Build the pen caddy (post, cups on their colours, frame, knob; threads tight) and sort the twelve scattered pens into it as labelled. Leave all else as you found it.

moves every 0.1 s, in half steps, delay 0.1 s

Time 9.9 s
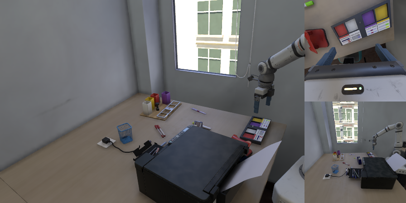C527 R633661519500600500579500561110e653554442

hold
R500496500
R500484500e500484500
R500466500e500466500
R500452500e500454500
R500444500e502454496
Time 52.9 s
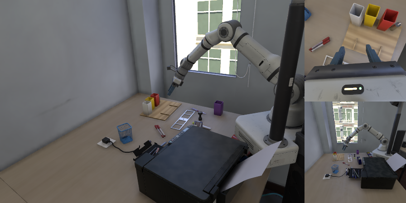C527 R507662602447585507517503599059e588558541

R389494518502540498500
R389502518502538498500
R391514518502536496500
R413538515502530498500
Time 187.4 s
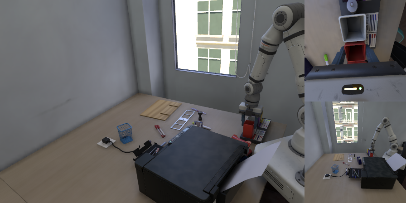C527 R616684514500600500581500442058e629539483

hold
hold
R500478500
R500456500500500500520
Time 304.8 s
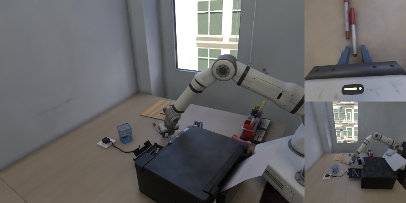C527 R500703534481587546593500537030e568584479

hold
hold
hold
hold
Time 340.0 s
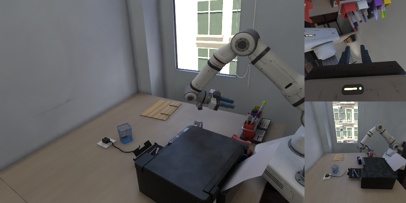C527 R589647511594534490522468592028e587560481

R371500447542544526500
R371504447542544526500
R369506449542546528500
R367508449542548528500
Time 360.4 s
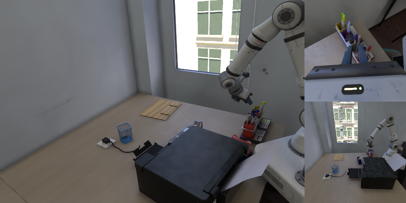C527 R614650521561574527545495411017e621534465

R369500451471488522500
R367506449469488524500
R367506449467488526500
R365506448467486526500
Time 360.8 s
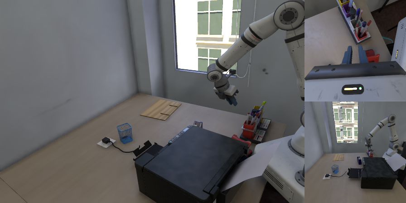C527 R589647512548586517554486417017e618535461

R365506448465486526500
R367504446466486528500
R367504448466486528500
R365504448466486528500
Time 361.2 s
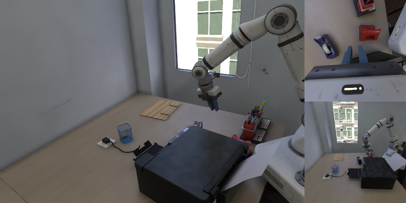C527 R562648501531595499564479427017e609538462

R365504446464486528500
R367502446464486528500
R367500446466486528500
R367502448466486528500
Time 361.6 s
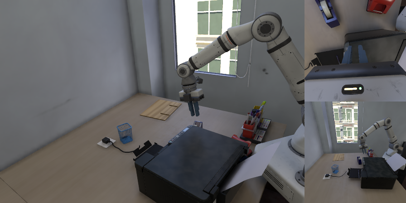C527 R535648490513597478576476439017e599545465

R369510447468488528500
R373524449467488526500
R387554454469488524500
R408586463471488522500
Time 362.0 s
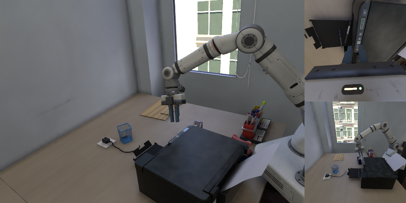C527 R508649480499591458585479452017e585556468

R440612475473490522500
R467624486475492519500
R488618495481494515500
R496602498487496511500
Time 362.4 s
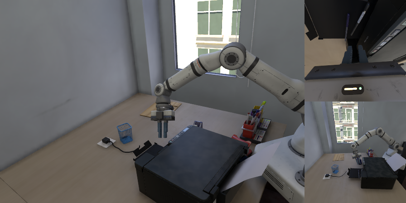C527 R495668474491580441591484463017e572573474

R500574500492498506500
R502550500
R500524500
R502508500
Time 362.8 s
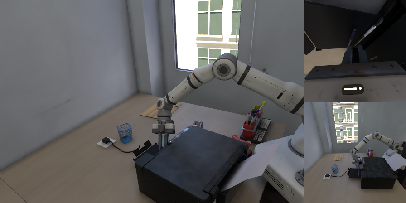C527 R494684473488576436593486466017e568583478

hold
hold
R500500500
R500508500
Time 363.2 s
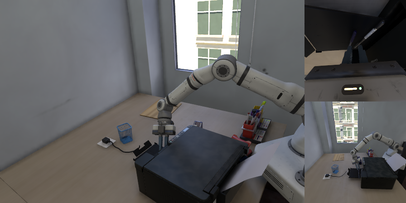C527 R494685473488576436593486466017e567584478

R500524500
R500534500
R500534500
R496524502
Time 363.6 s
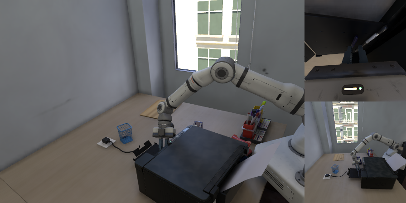C527 R494690473488576436593486466017e566586479

R488514507
R480506509
R476502509
R473498510
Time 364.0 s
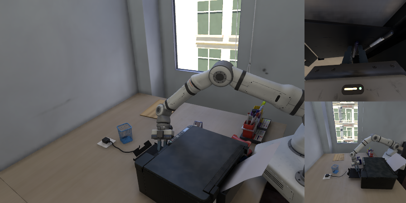C527 R492693475488576436593486466017e565591480

R473500510
R474500509
R478500509
R482500507
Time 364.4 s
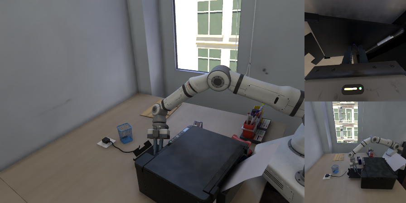C527 R486693477488576436593486466017e563596480

hold
hold
R500500500
R500500500500498500483
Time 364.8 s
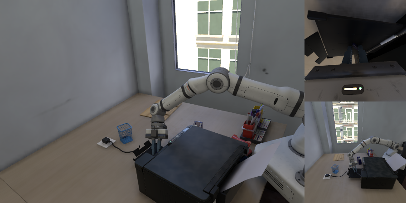C527 R485693477488576436593486466017e562599480

hold
hold
hold
hold
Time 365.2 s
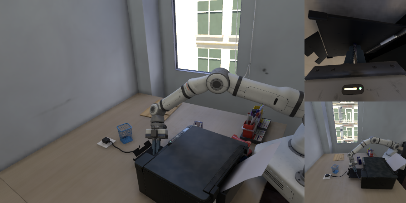C527 R485693478489576436593486467008e562599481

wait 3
R505482512
R509464526
R514448535
R516444537502502500500
R524432541506504496500
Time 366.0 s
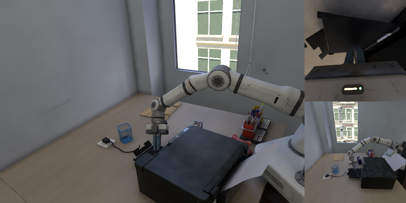C527 R486687482488576436593486467008e564596482

R541418544509508489500
R558404541515512485500
R574398536519514483500
R584396527521514479500
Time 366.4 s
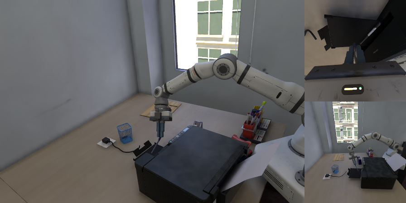C527 R494672490489580441590483461008e571581483

R588396525521516477500
R592398525523518477500
R596400525523520475500
R602408526524520473500
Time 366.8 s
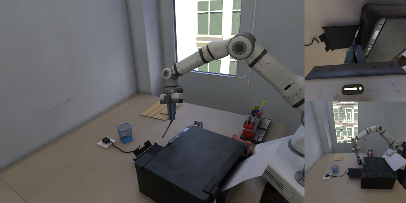C527 R511651496495589455582477448008e586560478

R608418530526520472500
R618430531526520472500
R626440533526522472500
R632458535526522470500
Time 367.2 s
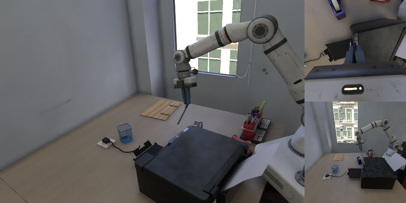C527 R533634501507595471569474432008e601545470

R636472536528522470500
R638488538528522470500
R640496538526520470500
R640502538526520470500
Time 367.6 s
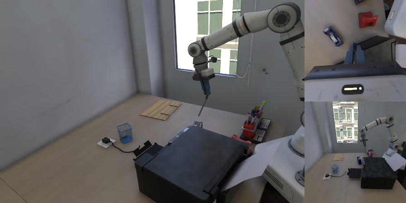C527 R560627508522597487552477418008e616536464

R640504536526520472500
R640508534527520474500
R640510536525520475500
R638514536523520475500
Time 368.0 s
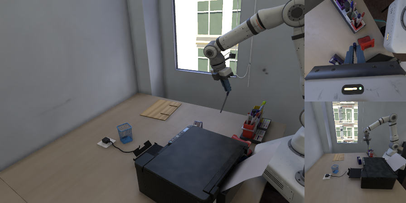C527 R588628515538592499536484408008e627532460

R636520536523518477500
R634528532521516479500
R626538531519514481500
R594556525515512483500
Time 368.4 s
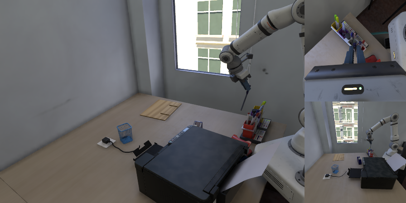C527 R616632522552585507522494403008e634530458

R555572515511508487500
R522566507508504492500
R504548502
R498524500
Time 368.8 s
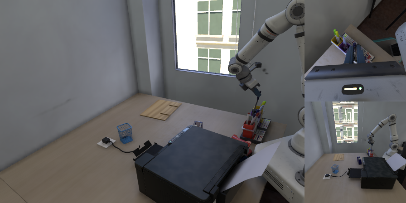C527 R629644525561579510516500401008e631532465

hold
hold
hold
R494518502498500500500
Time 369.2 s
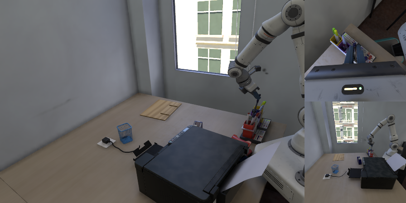C527 R629647525561579510516501401008e630533467

R490536503
R488552503498498500500
R492556500
R494560498
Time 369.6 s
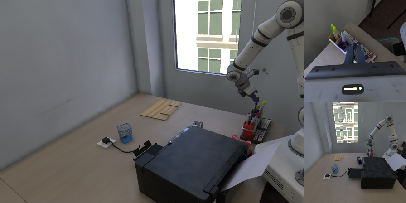C527 R627653526561579510516500401008e626535471

R494560500
R496552500
R498538498500500502511
R498520498
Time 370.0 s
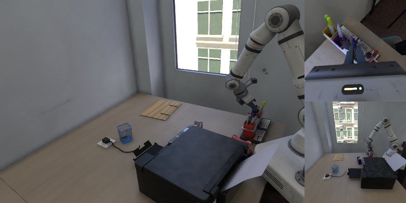C527 R626665526561579510516500401008e620540479

hold
R500500500500500500500
R500500500
hold
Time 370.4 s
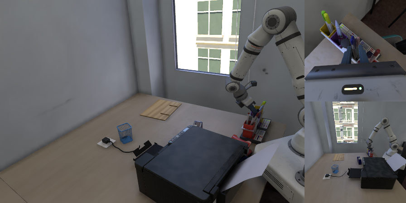C527 R626668526560579510516500401019e619541481

hold
hold
R486482497
R472464496500500500521
R456446493496496502500
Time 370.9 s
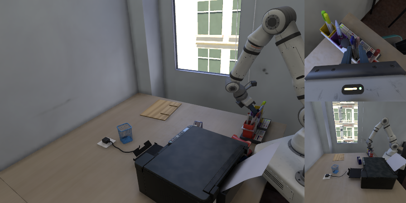C527 R625667525560579510516500401019e619541480

R445440487490490503500
R421436476482482507500
R398440466476474509500
R381454457471468512500
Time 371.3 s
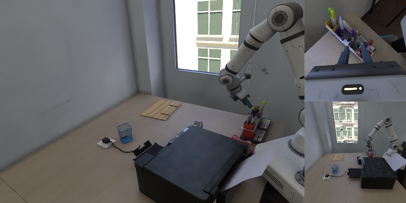C527 R614655523558581509523494403037e620537472

R375472451467464514500
R369488447463462514500
R367494448461460514500
R367500448459458516500
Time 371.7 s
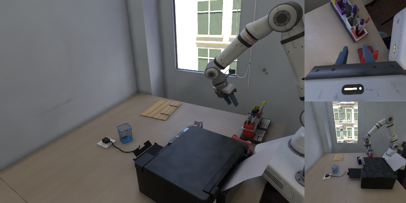C527 R589648514549587503547477415040e615537466

R369502445457456518500
R369502445457454518500
R367502446457454518500
R367502446457454518500
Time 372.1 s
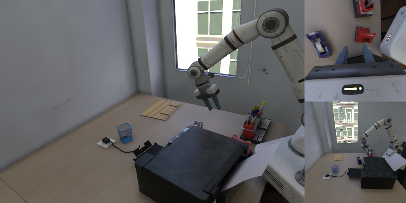C527 R562648503539592491572463442040e605542467

R369502445455454519500
R371502445455452519500
R371504445455452519500
R371510445457454516500
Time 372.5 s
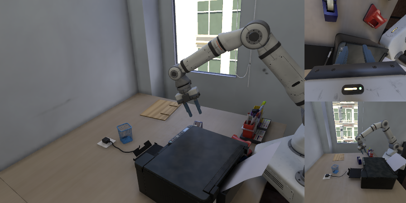C527 R536648492533591475590461481040e590552469

R373516445459456516500
R377530447459458516500
R385546450461460516500
R399570458465462514500
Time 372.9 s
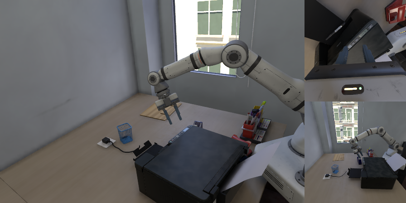C527 R510650481534585459594472520040e572571471

R418586465467466514500
R440596469471472512500
R458596472474476509500
R482594467480480509500
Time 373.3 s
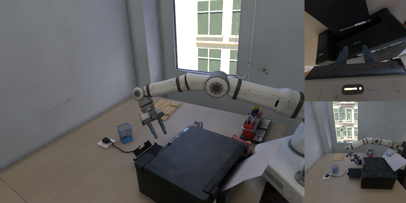C527 R493665473537578449588489547040e557604472

R502588460482482507500
R514564461488488505500
R516546471
R511522483
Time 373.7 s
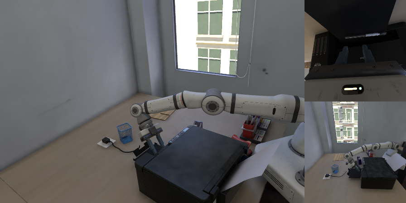C527 R491682466540573445581499559040e554619470

R508508494
hold
hold
hold
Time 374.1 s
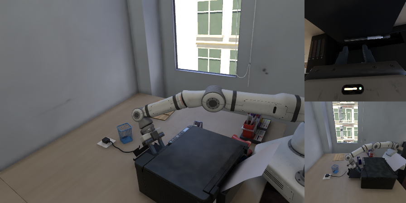C527 R493685464540573445581500559040e554615469

hold
R506510494
R511518487500498502500
R513522483
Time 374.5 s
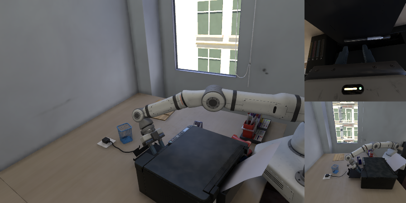C527 R494686463540573445581500559040e554614469

R513520485
R511520487
R511516487
R509518487
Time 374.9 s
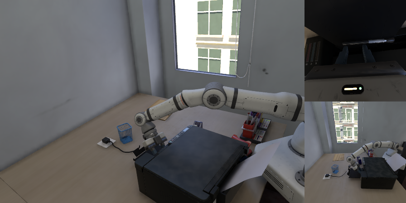C527 R496691460540573445580501559040e554611467

R507516490
R500512500504500502500
R491504513506500506500
R485500519508500508500
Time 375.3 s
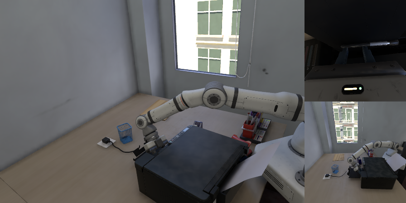C527 R497693459540574446580500559040e554609466

R485500521508500508500
R485500519508500506500
R487500519508500506500
R487502519508502506500
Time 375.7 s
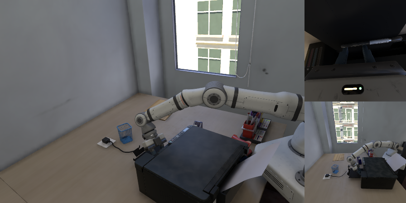C527 R494693463536579451580500560040e554609467

R487500519508502506500
R487502517508500506500
R489502515506500506500
R491502511506500504500
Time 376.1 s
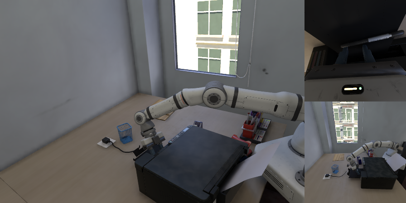C527 R491693467533583455581500559040e554609467

R493502510506500502500
R494502508504500502500
R494500508504500504500
hold
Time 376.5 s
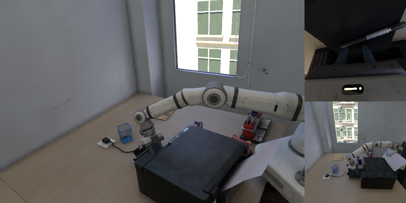C527 R490694469531585457581500559040e554610468

R498500502
hold
hold
hold
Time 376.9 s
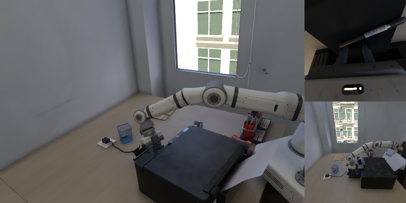C527 R490694469530586459581500559040e555609468

hold
hold
hold
R500478500500500500489
R500454502500504500500
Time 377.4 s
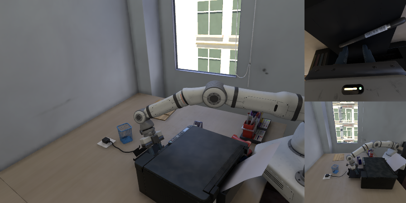C527 R490694469530586459581500559040e555609468

R503438516500528500500
R508442534500556500500
R511452555502578500500
R514466565502590500500
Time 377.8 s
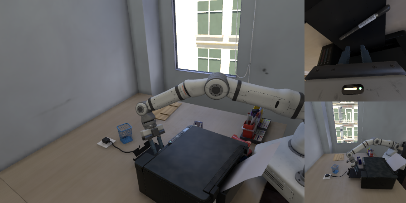C527 R490684472522586454590500543029e558598470

R514478573500596500500
R514488577500596500500
R514508569502582500500
R511528553502564500500
